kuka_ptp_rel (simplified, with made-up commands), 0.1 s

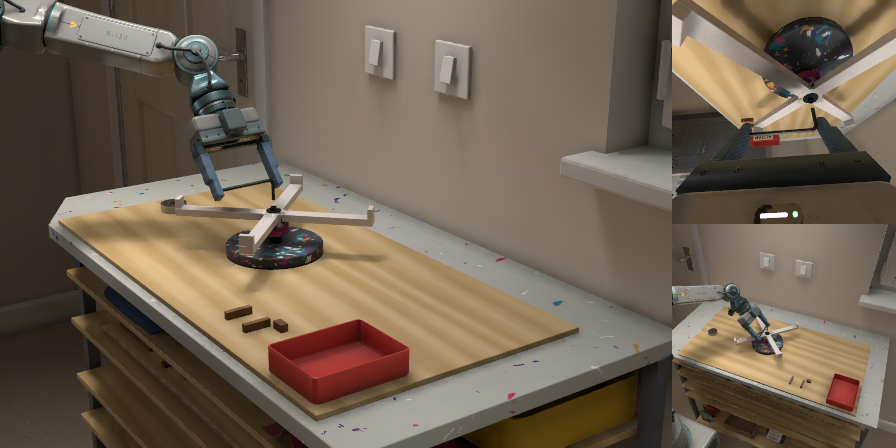R joints -48 65 -75 90 26 55 69, 625 -85 128, 3 -65 -76, 100 3 1, 93. Torso joints 483. Camera -107 -1462 599, 52 79 -33, 84 -55 -1

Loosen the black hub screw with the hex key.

PTP_REL {A1 0.10, A2 0.21, A3 0.23, A4 0.08, A5 0.13, A6 -0.28, A7 0.08}
GRIP(84.0)
